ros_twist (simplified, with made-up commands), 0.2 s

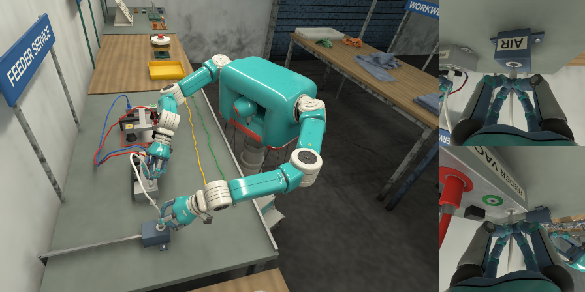R 652 42 95, 61 34 -72, 12 86 50, 1, tips 0 -4 118, 6 0 118, 0 10 121, -11 0 121. L 715 224 94, 53 -53 -66, 8 81 -59, 1, tips 0 5 117, 5 0 116, 0 -10 120, -12 0 121. Base. Camera 926 654 782, -54 -55 -63, -75 66 7

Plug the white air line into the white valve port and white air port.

right_twist: {linear: {x: 0.000, y: -0.003, z: -0.032}, angular: {x: 0.00, y: 0.00, z: 0.00}}
right_gripper: {position: 0.000}
right_thumb: {thumb_x: 0.000, thumb_y: 0.000, thumb_z: 0.000}
right_index: {index_x: 0.000, index_y: 0.000, index_z: 0.000}
right_middle: {middle_x: 0.000, middle_y: 0.000, middle_z: 0.000}
right_ring: {ring_x: 0.000, ring_y: 0.000, ring_z: 0.000}
left_twist: {linear: {x: 0.001, y: -0.001, z: -0.031}, angular: {x: 0.00, y: 0.00, z: 0.00}}
left_gripper: {position: 0.000}
left_thumb: {thumb_x: 0.000, thumb_y: 0.000, thumb_z: 0.000}
left_index: {index_x: 0.000, index_y: 0.000, index_z: 0.000}
left_middle: {middle_x: 0.000, middle_y: 0.000, middle_z: 0.000}
left_ring: {ring_x: 0.000, ring_y: 0.000, ring_z: 0.000}
cmd_vel: {linear: {x: 0.000, y: 0.000}, angular: {z: 0.00}}
